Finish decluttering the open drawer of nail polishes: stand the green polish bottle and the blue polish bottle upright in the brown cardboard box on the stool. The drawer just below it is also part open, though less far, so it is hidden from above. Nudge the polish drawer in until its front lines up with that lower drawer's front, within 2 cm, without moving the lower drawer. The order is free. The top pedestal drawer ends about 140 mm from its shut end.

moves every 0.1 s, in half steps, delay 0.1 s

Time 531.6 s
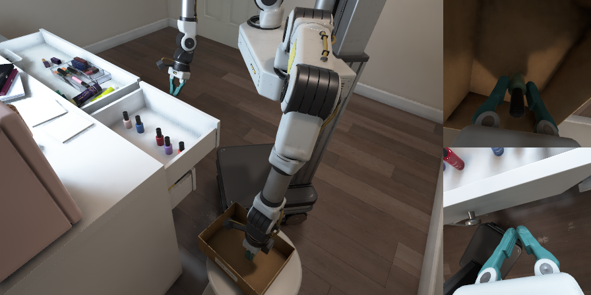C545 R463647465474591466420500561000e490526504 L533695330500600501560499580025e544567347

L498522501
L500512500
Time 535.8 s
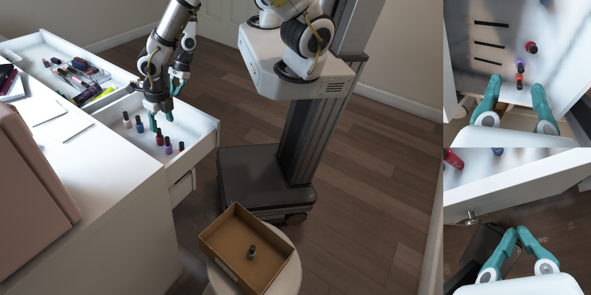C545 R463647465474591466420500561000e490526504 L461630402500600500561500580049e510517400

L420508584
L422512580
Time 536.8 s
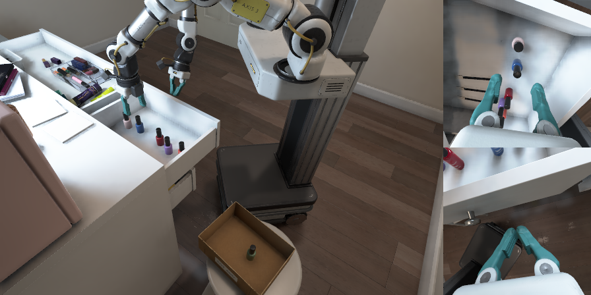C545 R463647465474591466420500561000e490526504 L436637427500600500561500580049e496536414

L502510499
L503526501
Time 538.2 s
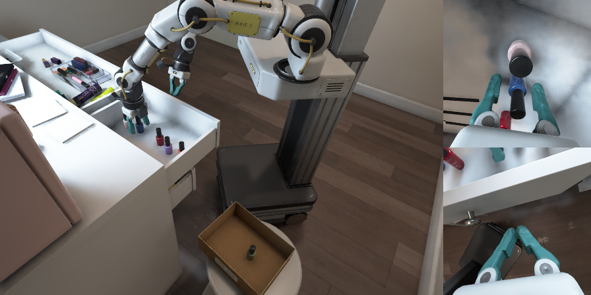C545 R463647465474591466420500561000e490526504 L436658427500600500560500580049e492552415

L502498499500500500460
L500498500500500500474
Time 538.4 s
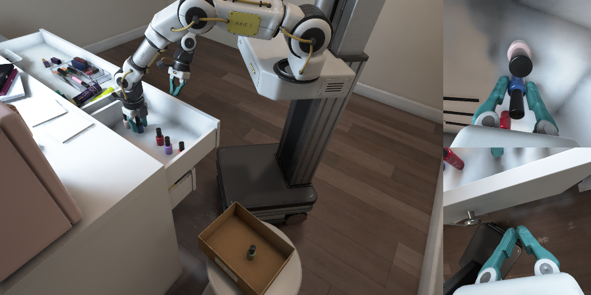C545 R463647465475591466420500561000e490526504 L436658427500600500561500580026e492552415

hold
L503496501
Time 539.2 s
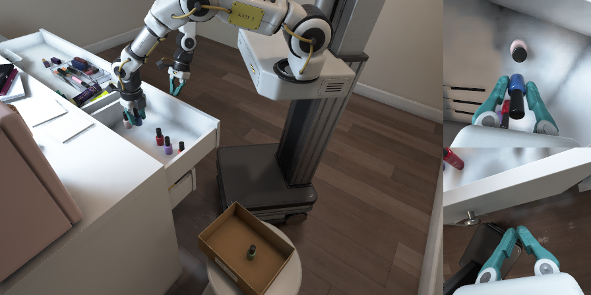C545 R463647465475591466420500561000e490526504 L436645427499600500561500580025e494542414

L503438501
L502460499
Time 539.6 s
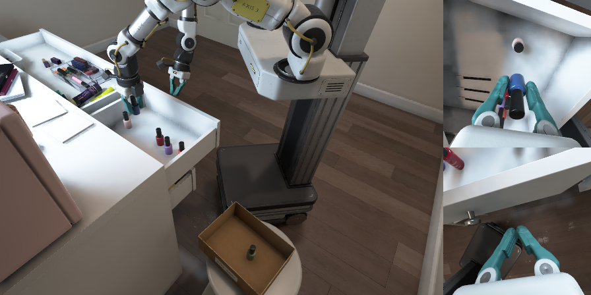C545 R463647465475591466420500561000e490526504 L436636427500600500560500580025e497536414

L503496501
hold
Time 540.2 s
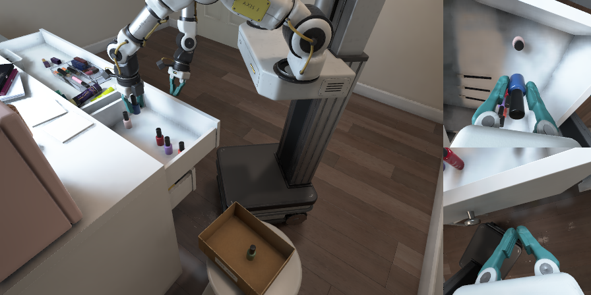C545 R463647465475591466420500561000e490526504 L438636426500600500561500580025e498534413

L562488436
L574484425
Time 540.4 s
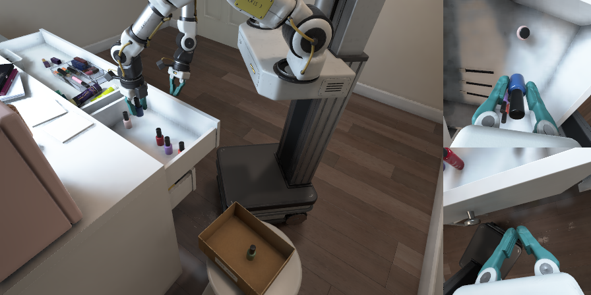C545 R463647465475591466420500561000e490526504 L443635420499600500560500580025e500529410

L579482419
L581484418
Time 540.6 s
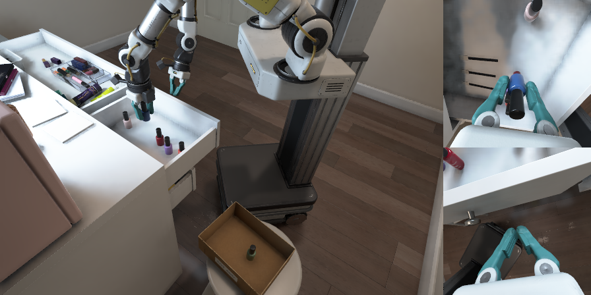C545 R463647465475591466420500561000e490526504 L451633412499600500561501580025e504523405

L583484417
L583486417
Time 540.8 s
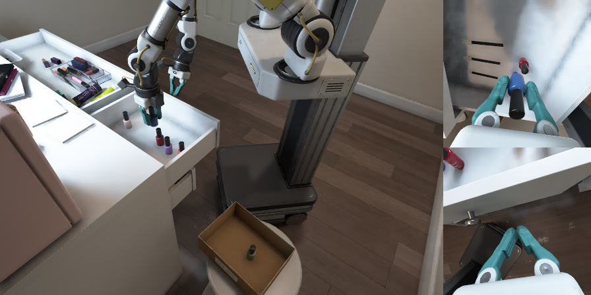C545 R463647465475591466420500561000e490526504 L459632404499600500561500580025e509518401

L583486417
L582492415
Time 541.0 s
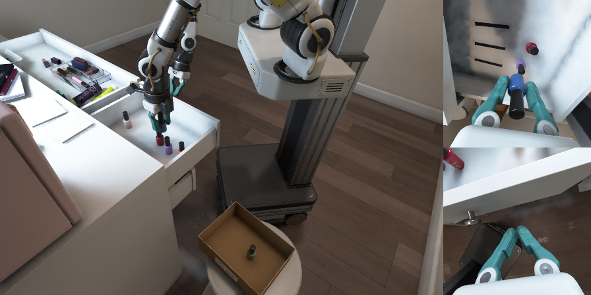C545 R463647465475591466420500561000e490526504 L465631397499600500560500580025e511516399

L580498416
L581508418
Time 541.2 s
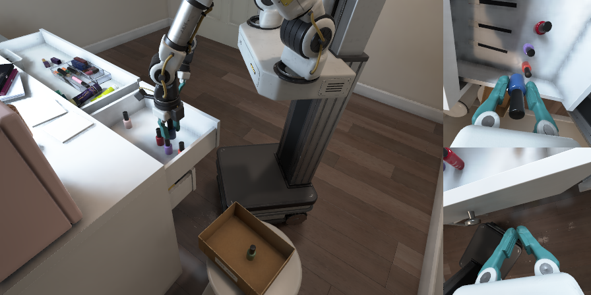C545 R463647465475591466420500561000e490526504 L475630387499600500560500580025e518512393

L579514419
L580520421
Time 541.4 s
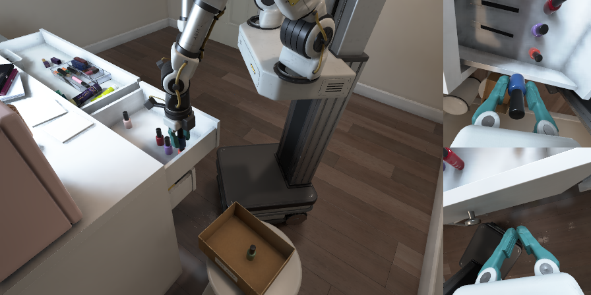C545 R463647465475591466420500561000e490526504 L483632379499600500561500580025e521512388

L580526421
L579532422
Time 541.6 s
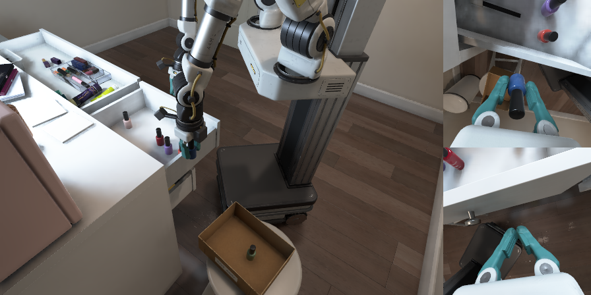C545 R463647465475591466420500561000e490526504 L491635371499600500561500580025e524512383

L575538424
L572542426
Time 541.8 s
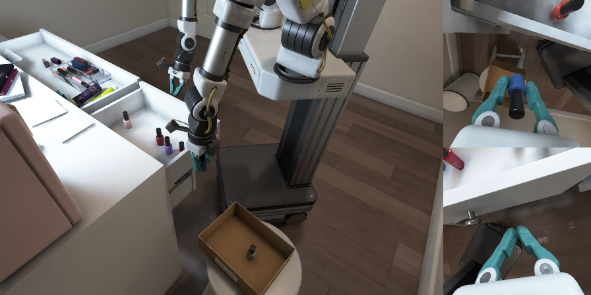C545 R463647465475591466420500561000e490526504 L499639363500600501561500580025e527515377

L570548427
L569558432
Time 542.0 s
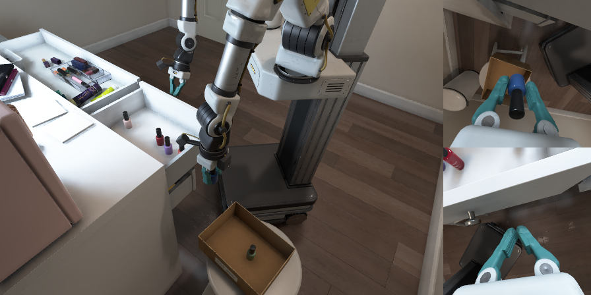C545 R463647465475591466420500561000e490526504 L506644355500600501561500580025e529519371

L563570438
L554582446
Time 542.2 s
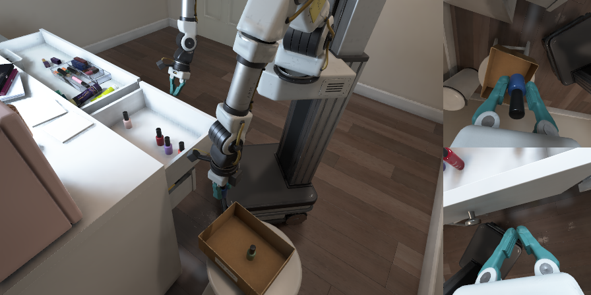C545 R463647465474591466420500561000e490526504 L511649350500600501561500580025e530521367

L546590456
L535598465
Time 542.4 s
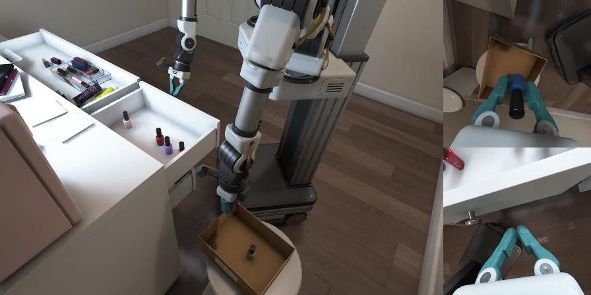C545 R463647465474591466420500561000e490526504 L517660344500600501561499580025e532533358

L527602474
L517608482
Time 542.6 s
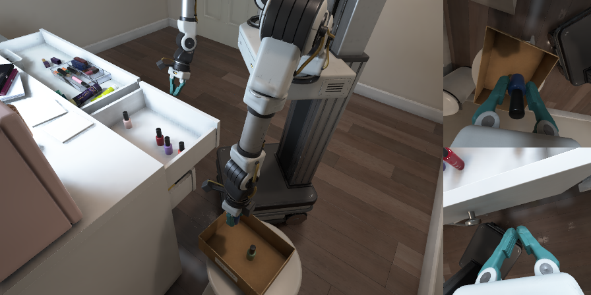C545 R463647465474591466420500561000e490526504 L520671341500600501561499580025e532543354

L510608489
L507598496
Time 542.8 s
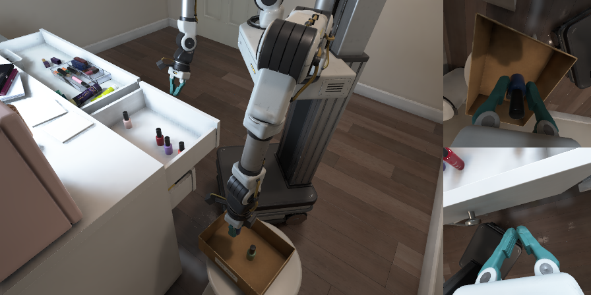C545 R463647465474591466420500561000e490526504 L521682340500600501561499580025e532554352

L502584499
L500562500
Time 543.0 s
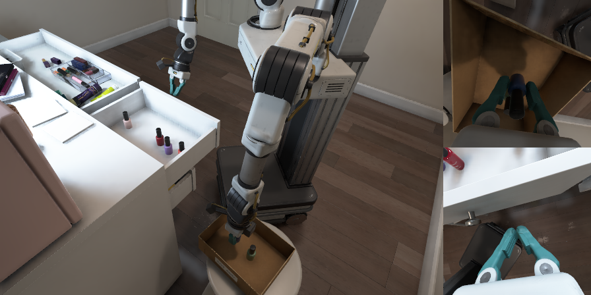C545 R463647465474591466420500561000e490526504 L522692339500600501561499580025e532563351

L498540501
L498522501
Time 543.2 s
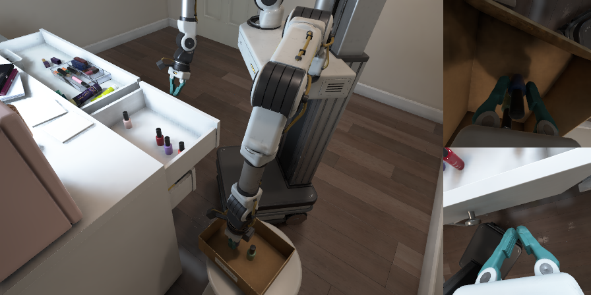C545 R463647465474591466420500561000e490526504 L522696339500600501561500580025e532566351

L499512503
L499504503
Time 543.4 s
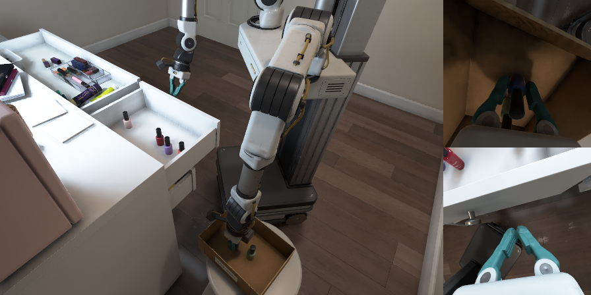C545 R463647465474591466420500561000e490526504 L522698339500600500561500580025e531569352

hold
hold
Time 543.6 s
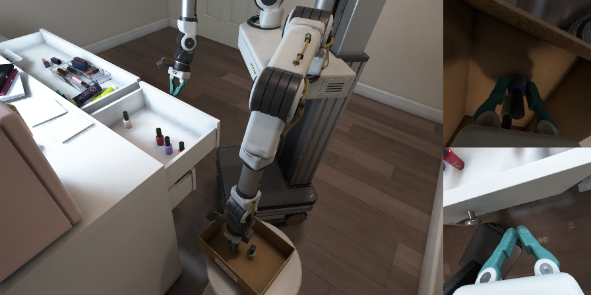C545 R463647465474591466420500561000e490526504 L522698339500600500561500580025e531569352

L499502503500500500524
hold
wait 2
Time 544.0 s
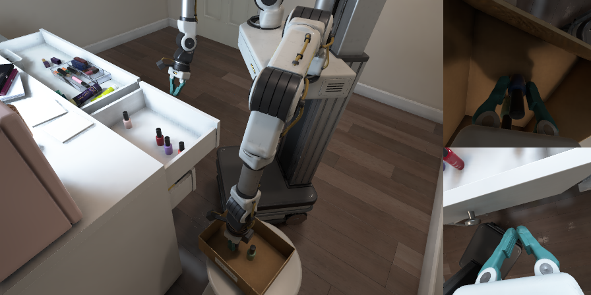C545 R463647465474591466420500561000e490526504 L522698339500600500561500580029e531569352

hold
L500498500
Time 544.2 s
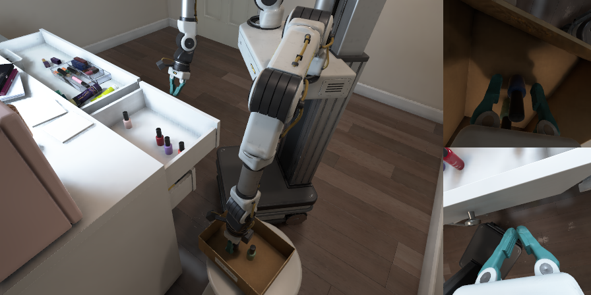C545 R463647465475591466420500561000e490526504 L521698339500600500561500580049e531570352

R498498497 L500490500
R490498487 L501474502
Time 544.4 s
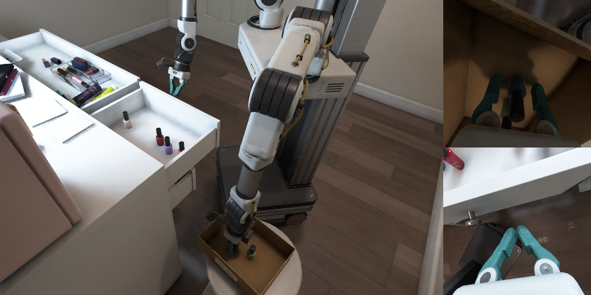C545 R463647465474591466420500561000e490526504 L521698339500600500561500580050e531569352

R480500475 L501448502
R475500466 L500418500
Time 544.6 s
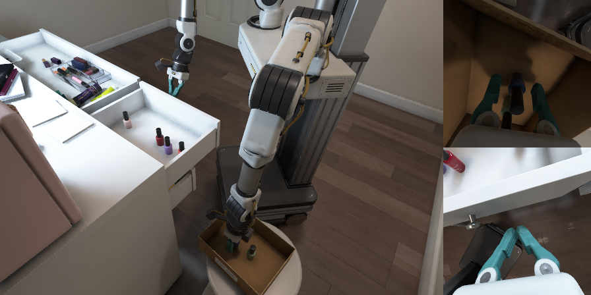C545 R461647463474591466420500560000e490526503 L521695339500600500561500580050e531568352

R475498466 L500394500
R478496471 L501382502
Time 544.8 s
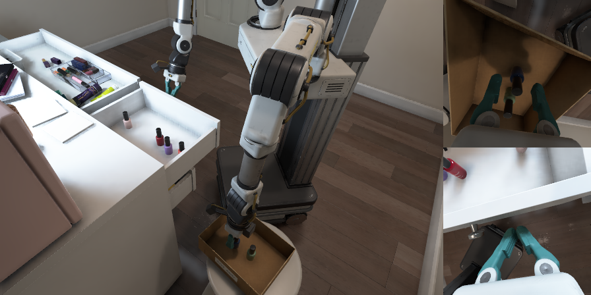C545 R458647459475591466420500560000e489527501 L521686339500600500560501580050e531560352

R481498476 L501382502502500499522
R484498477 L501384502
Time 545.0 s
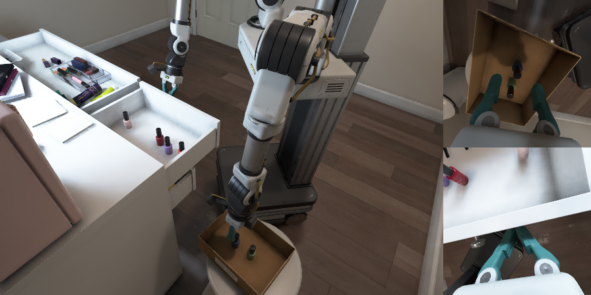C545 R456647456475591466420500561000e489528498 L521671339500600499560501580050e533543354

R480498470 L503400501
R472498461 L501430502
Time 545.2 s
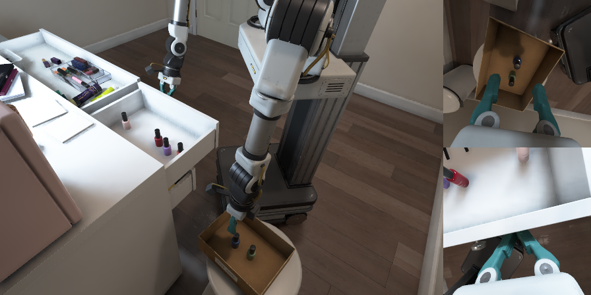C545 R454647454475591467420500561000e488529496 L521661340500600499560500580071e536533356

R465498454 L500462500
R463498450 L500484500
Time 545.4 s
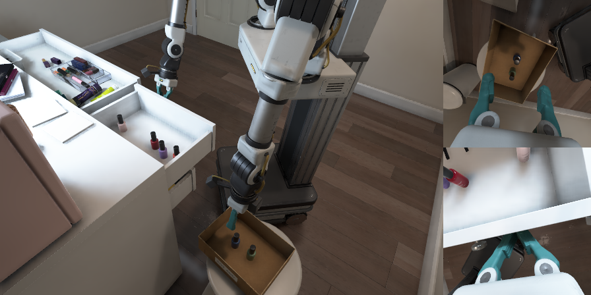C545 R450647449475591467420500561000e488531493 L521656340500600500560500580072e538530358

R462496448
R462496448
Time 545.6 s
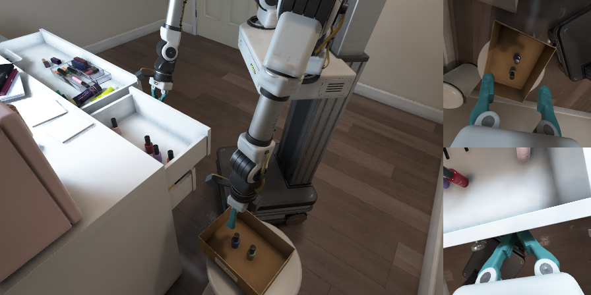C545 R447647444475591467420500561000e487533489 L521656339500600500560500580072e538530358

R463496450
R464496452
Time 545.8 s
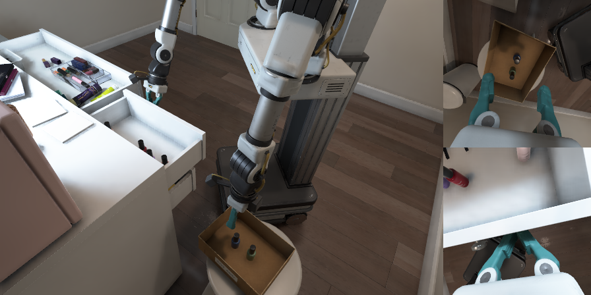C545 R443647439475591467420500561000e487535486 L521656339500600500560500580072e538530358

R468496459
R475498466
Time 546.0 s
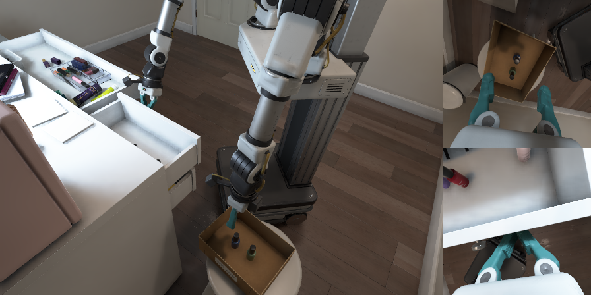C545 R439647434475591466420500561000e487537483 L521656339500600500560500580072e538530358

R482498478
R490498487
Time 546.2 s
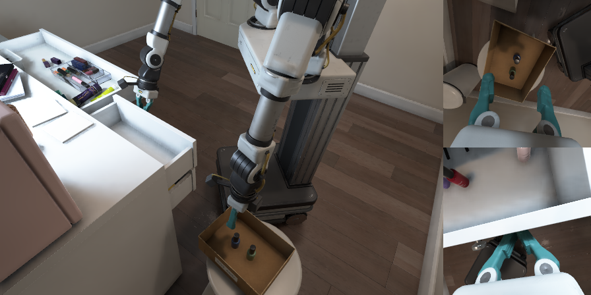C545 R437647431475591466420500561000e487539482 L521656339500600500560500580072e538529358

R494498494
hold
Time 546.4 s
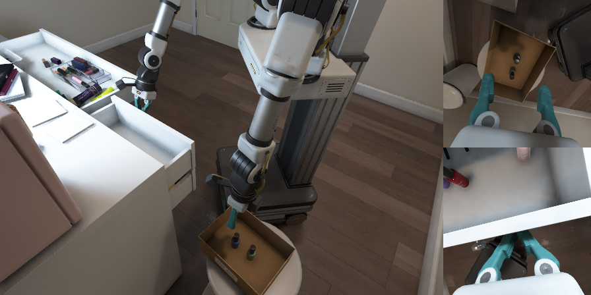C545 R437647430475591466420500561000e487539481 L521656339500600500560500580072e538530358

hold
hold
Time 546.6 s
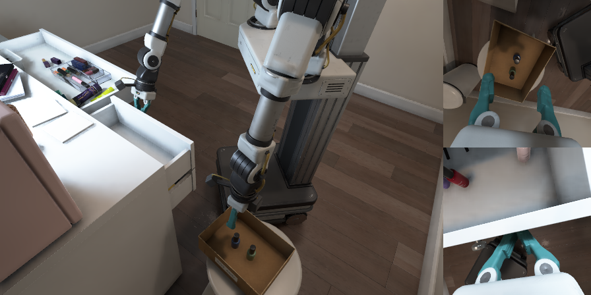C545 R436647430474591466420500561000e487539481 L521656339500600500560500580072e538530358

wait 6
R508496509
R518494522500500500540
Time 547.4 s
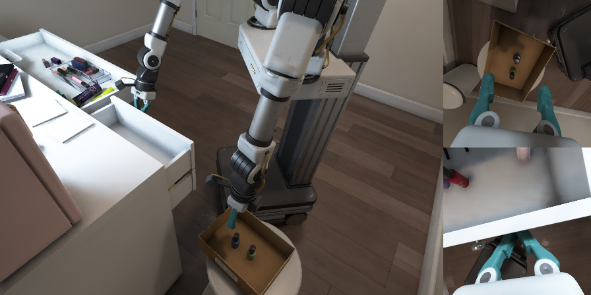C545 R436647430474591466420500561000e487539481 L521656339500600500560500580072e538529358

R532486541500500500540
R544476557500500500540 L502496503
